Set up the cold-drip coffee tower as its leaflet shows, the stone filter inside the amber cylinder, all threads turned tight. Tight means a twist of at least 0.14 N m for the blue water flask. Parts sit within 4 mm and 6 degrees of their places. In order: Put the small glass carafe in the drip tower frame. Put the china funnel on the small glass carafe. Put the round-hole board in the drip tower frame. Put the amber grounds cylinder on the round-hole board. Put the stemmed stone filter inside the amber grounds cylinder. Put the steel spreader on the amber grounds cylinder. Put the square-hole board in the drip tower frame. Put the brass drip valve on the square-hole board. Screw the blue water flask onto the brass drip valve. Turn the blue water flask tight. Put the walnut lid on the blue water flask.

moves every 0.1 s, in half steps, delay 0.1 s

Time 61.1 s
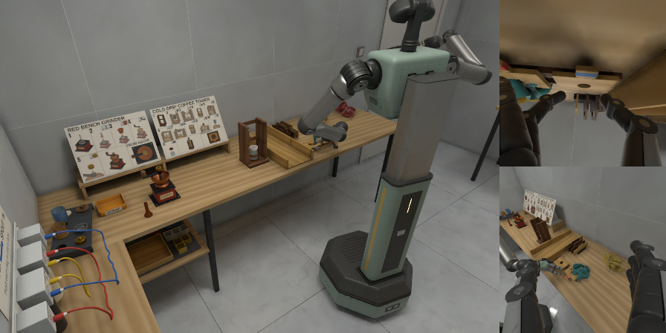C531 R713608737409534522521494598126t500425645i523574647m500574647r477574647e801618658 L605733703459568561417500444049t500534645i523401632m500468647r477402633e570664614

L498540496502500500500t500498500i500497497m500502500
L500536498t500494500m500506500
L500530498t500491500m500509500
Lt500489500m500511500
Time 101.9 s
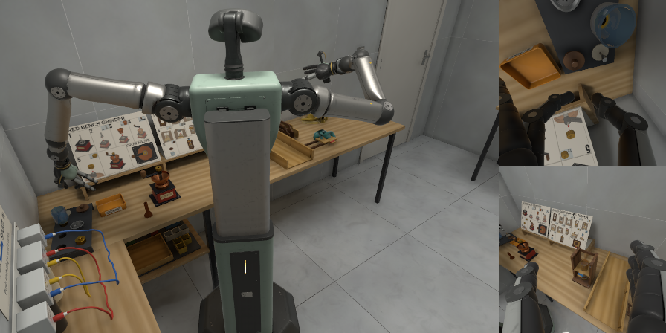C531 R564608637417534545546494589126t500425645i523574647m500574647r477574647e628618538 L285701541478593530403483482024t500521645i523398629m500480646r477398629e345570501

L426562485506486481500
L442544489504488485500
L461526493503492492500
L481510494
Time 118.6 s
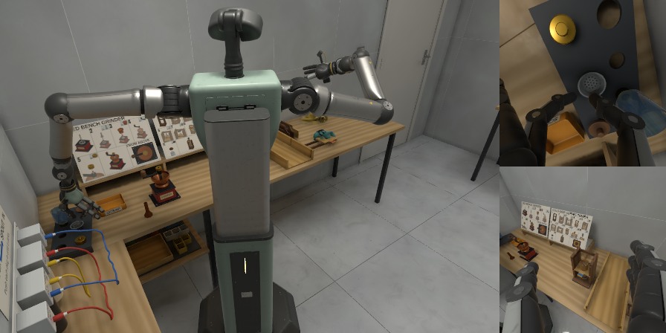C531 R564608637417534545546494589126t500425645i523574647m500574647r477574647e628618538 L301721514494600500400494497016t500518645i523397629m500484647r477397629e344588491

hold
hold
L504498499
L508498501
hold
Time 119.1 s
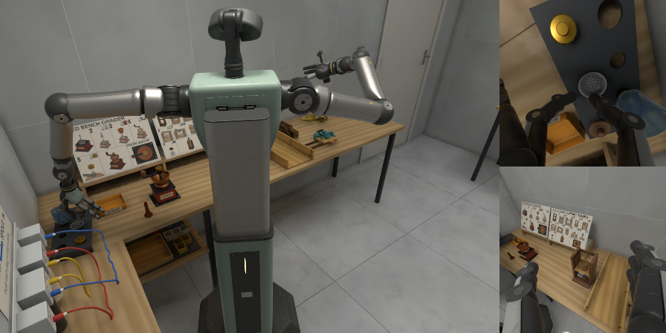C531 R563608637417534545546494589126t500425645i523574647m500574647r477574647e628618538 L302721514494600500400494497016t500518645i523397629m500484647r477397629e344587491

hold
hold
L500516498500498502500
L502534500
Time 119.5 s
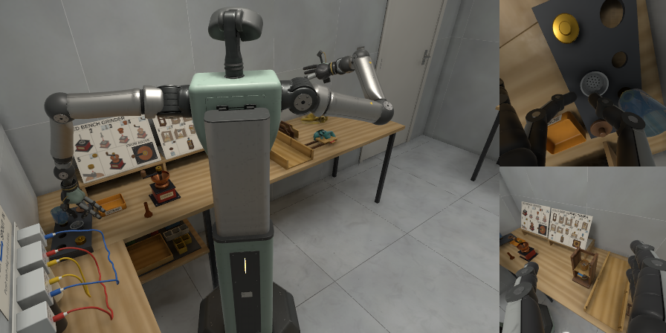C531 R564608637417534545546494589126t500425645i523574647m500574647r477574647e628618538 L303721514494600500400494497016t500518645i523397629m500484647r477397629e344587491

L500542502
L500542498500500500500t500499500m500502500
L502538498t500496500m500505500
L504530498m500505500e490516535
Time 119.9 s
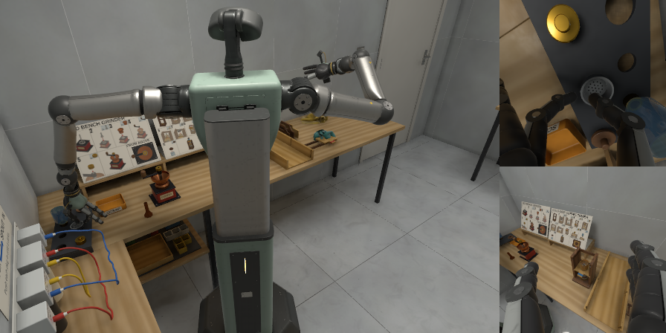C531 R564608637417534545546494589126t500425645i523574647m500574647r477574647e628618538 L302730515493600500400493497016t500517645i523397629m500484647r477397629e343592497

L501514496t500496500m500505500
L502504498t500496500m500505500
Lt500496500m500505500
Lt500496500m500505500
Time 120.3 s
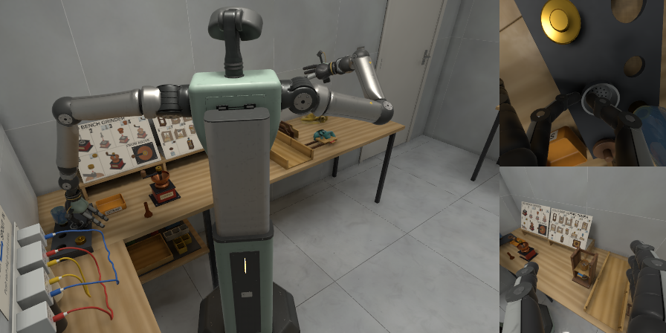C531 R563608637417534545546494589126t500425645i523574647m500574647r477574647e628618538 L303734514493600500400493497006t500513645i523397629m500490647r477397629e342595502

Lt500499500m500501499
Lt500496498i500502502m500508496r500502502
Lt500491496i500505504m500515492r500506505
Lt500488494i500506505m500519490
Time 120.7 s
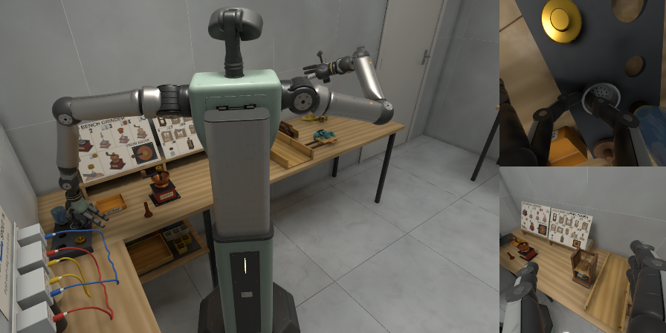C531 R564608637417534545546494589126t500425645i523574647m500574647r477574647e628618538 L303734514493600500400493497002t500512645i523397629m500492647r477398629e342595502

L500494498i500506505r500506505
L502476500i500506505r500506505
L504456503500504500500i500506505r500506505
L510432515500512500500i500507505r500507505
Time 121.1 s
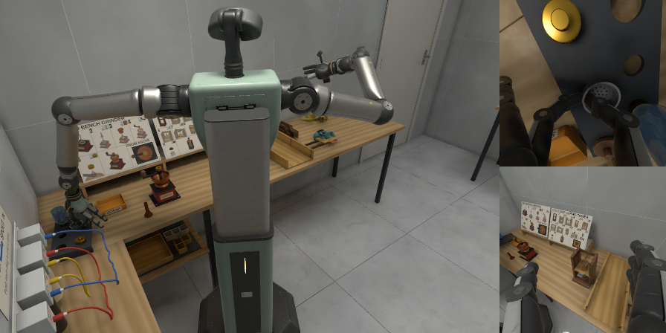C531 R563608637417534545546494589126t500425645i523574647m500574647r477574647e628618538 L303732515493600500400493497000t500510644i523404635m500494646r477404635e342593500

L517414524500518500500
L522402531500524500500
L522398533500526498500i500503502r500502501
L523394537500526498500i500503502r500503502
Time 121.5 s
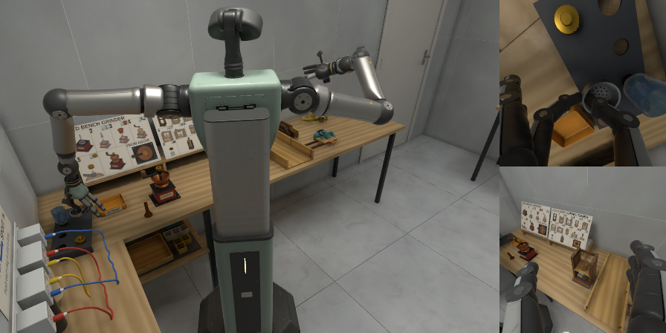C531 R563608636417534545546494589126t500425645i523574647m500574647r477574647e628618538 L306715519492600501401492509000t500510644i523411640m500494646r477411640e345582489

L523396535500526500500
L523396535500526500500
L523398535500526498500
L520404534500524498500
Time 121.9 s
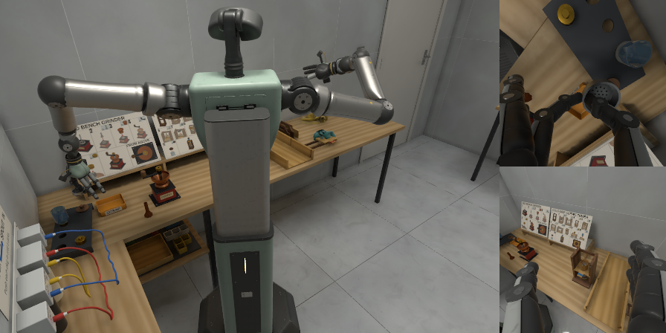C531 R564608637417534545546494589126t500425645i523574647m500574647r477574647e628618538 L311692528492600502405492529000t500510644i523414642m500494646r477414642e350570482

L518418528500520498500i500499499m500517492r500499499
L513438521500516498500e513482490
L509460511500510500500i500500499r500500499
L505480505502504500500i500502501r500502501
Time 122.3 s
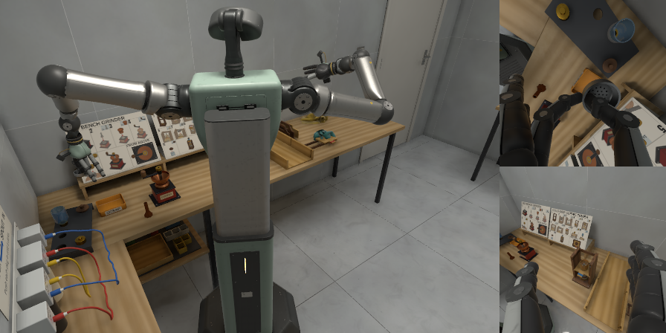C531 R564608637417534545546494589126t500425645i523574647m500574647r477574647e628618538 L315674534493600503410493544000t500510644i523414641m500494646r477414642e354563480

Li500504502r500504502
Li500506503r500505503
hold
hold
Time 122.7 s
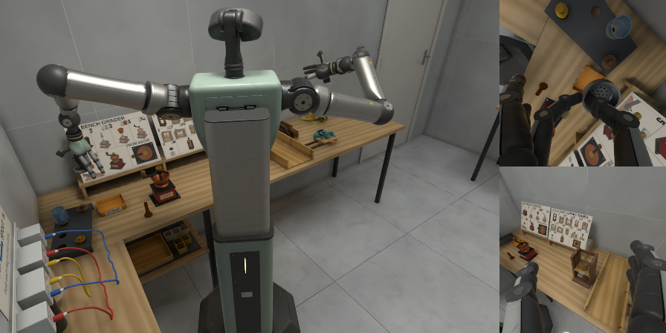C531 R564608637417534545546494589126t500425645i523574647m500574647r477574647e628618538 L315671535494600503411493545000t500510644i523417643m500494646r477417643e355562479

Li500503501
B500499500
B502495500
B504490500
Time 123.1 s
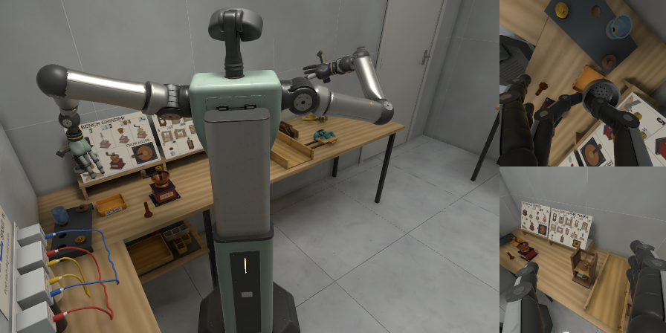C531 R564608637417534545546494589126t500425645i523574647m500574647r477574647e628618538 L315672535494600503411493545000t500510644i523422645m500494646r477419644e355562479

B506485500
B508480500
B511474500
B512470500
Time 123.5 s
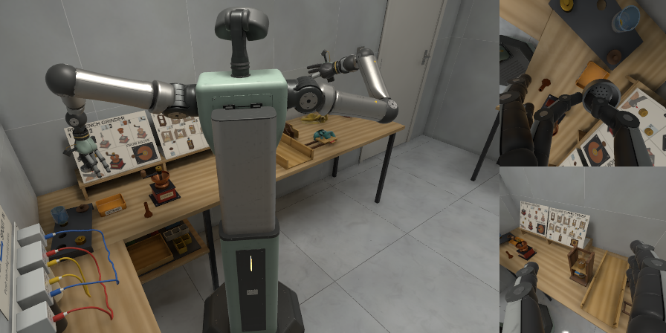C531 R571607640417534545546494589126t500425645i523574647m500574647r477574647e634618540 L322672538494600504411493545000t500510644i523422645m500494646r477419644e361562482

B514465500
B516460500
B517457500
B519453500
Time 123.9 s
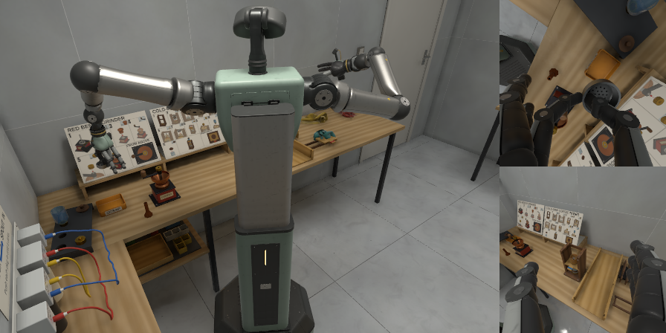C531 R586607647417534545546494589126t500425645i523574647m500574647r477574647e648618548 L338672546494600504411493545000t500510644i523422645m500494646r477419644e375562489

B520449500
B522446500
B524441500
B524440501
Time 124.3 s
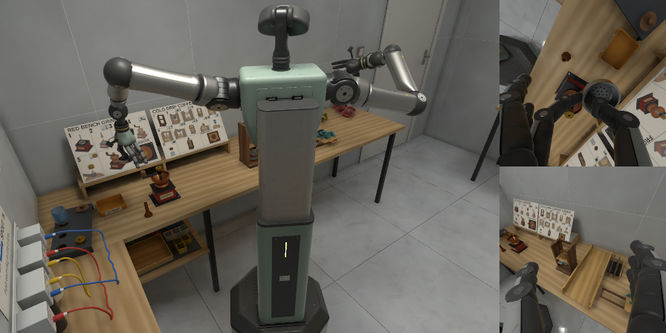C531 R608607658417534545546494589126t500425645i523574647m500574647r477574647e670618558 L360672556494600504411493545000t500510644i523422645m500494646r477419644e397562499

B525437501
B526436500
B526434500
B527432500
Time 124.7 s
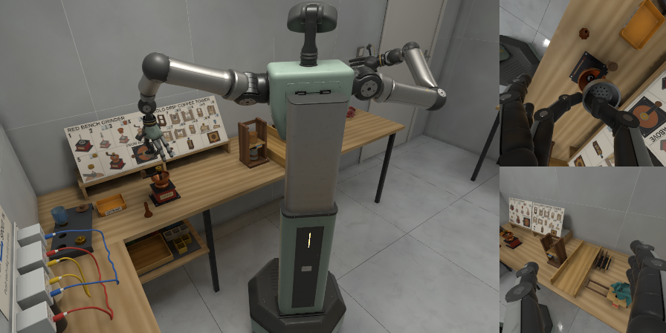C531 R635608671417534545546494589126t500425645i523574647m500574647r477574647e696618571 L387672569494600503411493545000t500510644i523422645m500494646r477419644e423562512

B528431500
B528431500
B528431500
B528431500
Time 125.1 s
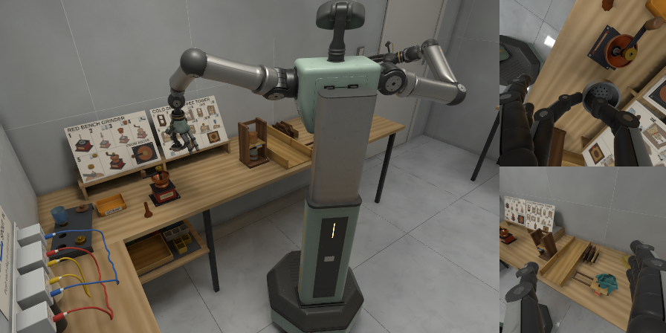C531 R664608685417534545545494589126t500425645i523574647m500574647r477574647e725618585 L416672583494600503411493545000t500510644i523422645m500494646r477419644e452562525

B526433500
B527432500
B526435500
B525438500
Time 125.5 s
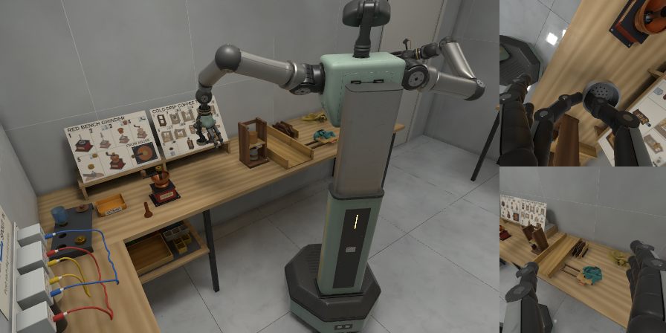C531 R693608699417534545545494589126t500425645i523574647m500574647r477574647e754618599 L445672597494600503411493545000t500510644i523422645m500494646r477419644e481562539

B525438500
B523443501
B522445500
B520449500
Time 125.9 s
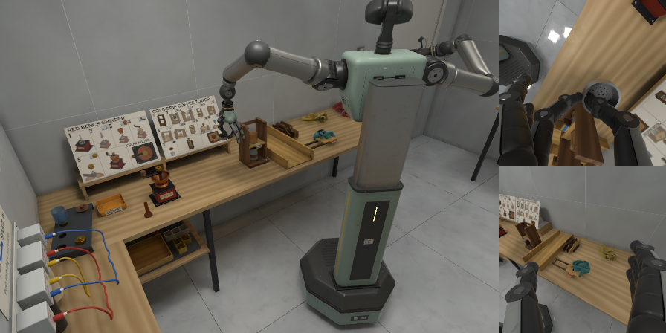C531 R718608712417534544545494589126t500425645i523574647m500574647r477574647e779618611 L470671609493600503411493545000t500510644i523422645m500494646r477419644e507562552

B519453500
B518456500
B516459500
B514465500
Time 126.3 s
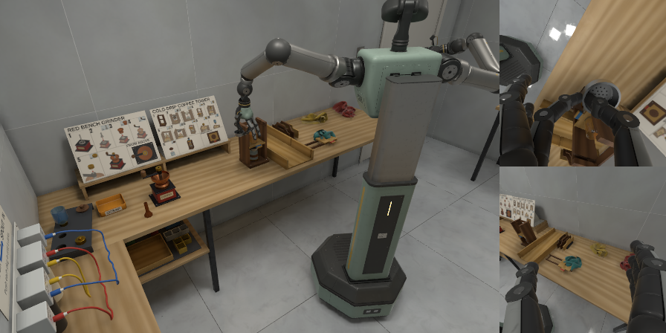C531 R738608721417534545545494589126t500425645i523574647m500574647r477574647e800618621 L490671619494600503411493545000t500510644i523422645m500494646r477419644e527562562

B512469500
B511474500
B508479500
B506485500
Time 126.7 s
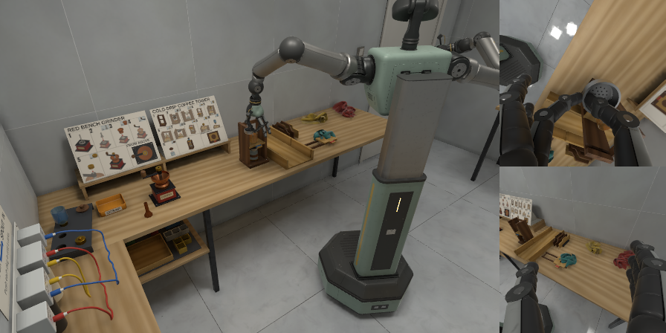C531 R751608727417534544545494589126t500425645i523574647m500574647r477574647e813618628 L502671625493600503411493545000t500510644i523422645m500494646r477419644e541562568

B504489500
B503495500
hold
hold
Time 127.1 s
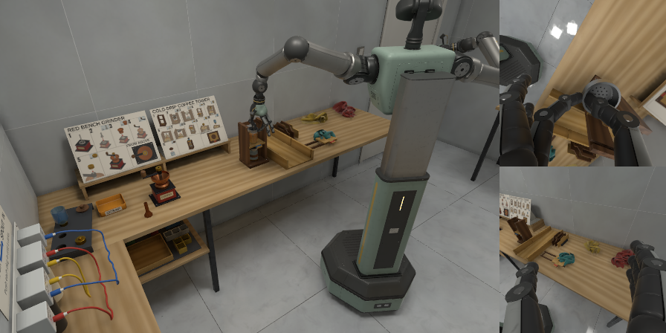C531 R754608729417534544545494589126t500425645i523574647m500574647r477574647e818618630 L506671626493600503411493545000t500510644i523422645m500494646r477419644e545562570

hold
hold
hold
L504500501500502500500
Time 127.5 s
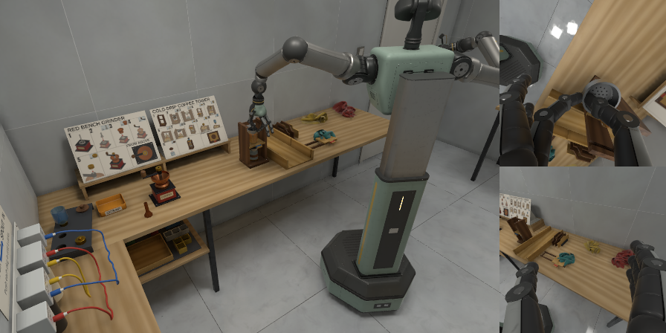C531 R753608729417534545545494589126t500425645i523574647m500574647r477574647e818618630 L505672626494600503411493545000t500510644i523422645m500494646r477419644e545562570

L510510515500510500500
L518526532500522500500
L529544553500536500500
L535554568500546502500
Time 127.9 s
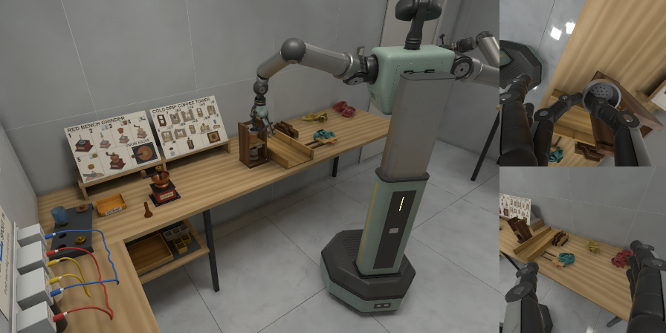C531 R754608729417534545545494589126t500425645i523574647m500574647r477574647e818618630 L508676632494600504417493555000t500510644i523422645m500494646r477419644e543564573

L538558576500550502500
L534554576500548500500
L511538569500532500500
L483518559502514500500
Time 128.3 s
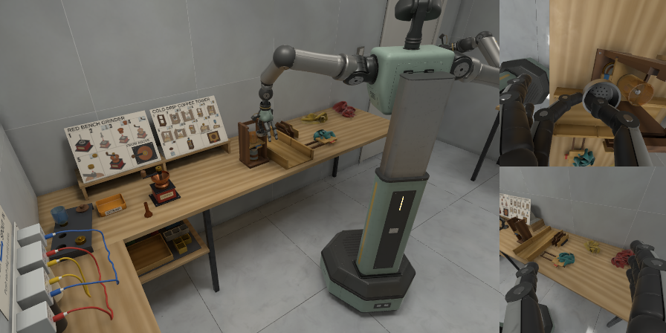C531 R754608729417534545545494589126t500425645i523574647m500574647r477574647e818618630 L515688648495600505441493581000t500510644i523422645m500494646r477419644e536573585

L470506552502504500500
L466502549
L464502547
L466502547
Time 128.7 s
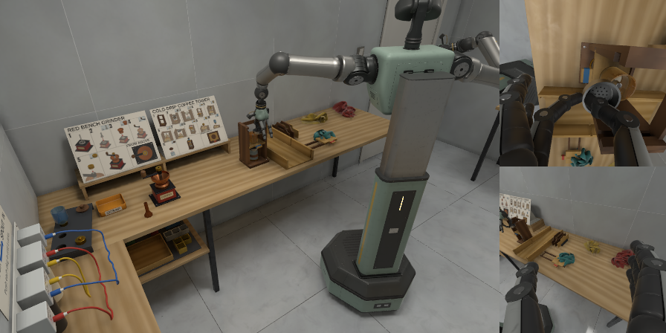C531 R753608729417534545545494589126t500425645i523574647m500574647r477574647e818618630 L509690660496600506444493582000t500510644i523422645m500494646r477419644e533581594

L473502542
L480500531
L488498514
L497498504500500502500
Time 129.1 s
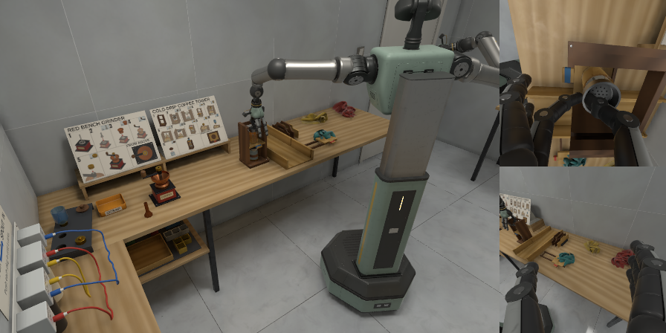C531 R753608729417534545545494589126t500425645i523574647m500574647r477574647e818618630 L503690669496600506444493582000t500510644i523422645m500494646r477419644e531589601

L502498498
hold
L502500498
L502514500
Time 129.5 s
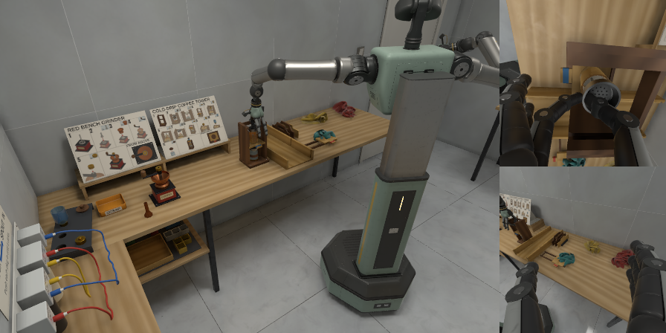C531 R753608729417534545545494589126t500425645i523574647m500574647r477574647e818618630 L503690669495600506444492582000t500510644i523422645m500494646r477419644e531590602

L502526500
L502526498
L502518498
L502508498
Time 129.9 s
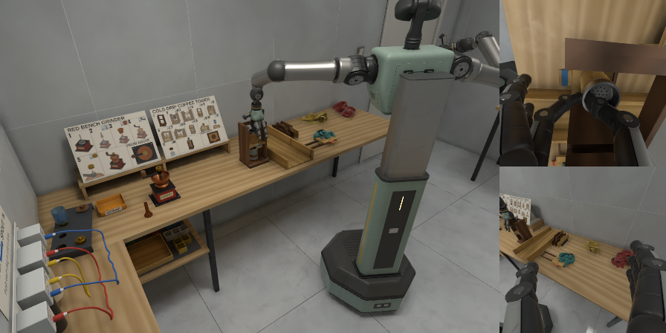C531 R753608729417534545545494589126t500425645i523574647m500574647r477574647e818618630 L503695669495600506444493582000t500510644i523422645m500494646r477419644e531591603

L502502498
hold
hold
Lt500491496m500512494
